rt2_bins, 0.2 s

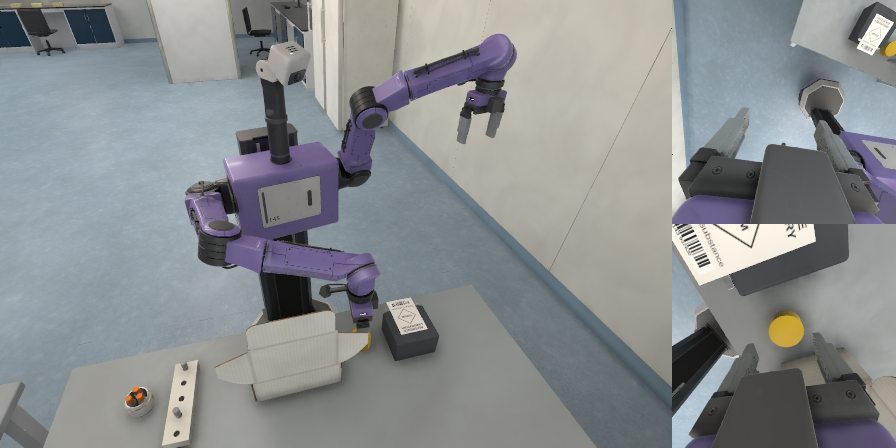R 513 54 73, 0 1 -100, 96 -28 0, 79. L 333 500 472, 0 0 -100, 0 -100 0, 94. Base. Camera 1037 -238 867, -73 32 -60, 40 92 0

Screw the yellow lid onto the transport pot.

0 129 128 126 127 129 131 40 128 128 128 128 128 128 0 128 128 128
